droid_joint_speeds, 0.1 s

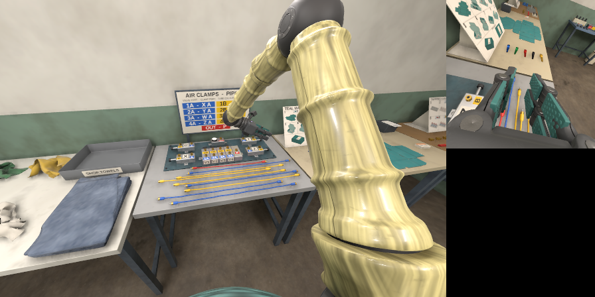R joints 137 10 3 94 -73 -80 -42, 760 -489 220, -17 -86 -48, -98 19 1, 27. Torso joints 563. Base. Head -18 34. Camera 134 -28 630, 78 -26 -57, -32 -95 0

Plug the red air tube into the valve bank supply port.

[0.04, -0.01, -0.01, 0.01, 0.01, -0.01, -0.02, 0.76, -0.098, 0.000, 0.000, 0.00, 0.00, 0.00]
